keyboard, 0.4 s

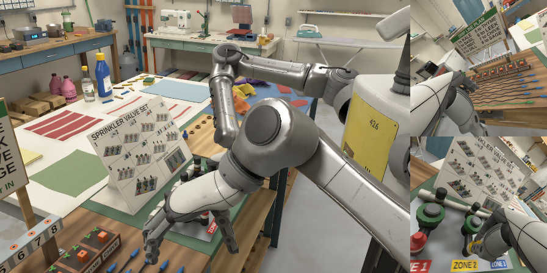R 44 651 905, -1 100 1, -68 -1 73, 0, tips 17 39 134, 18 60 135, 7 49 68, -11 46 60. L -15 388 381, 0 100 0, 100 0 4, 104, tips 9 10 133, 25 -112 135, 7 -113 135, -11 -113 131. Base. Camera 1567, 0 46 89, 100 -1 0

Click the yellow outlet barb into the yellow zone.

R> z2 thumb -2 -17 5 index -2 15 6
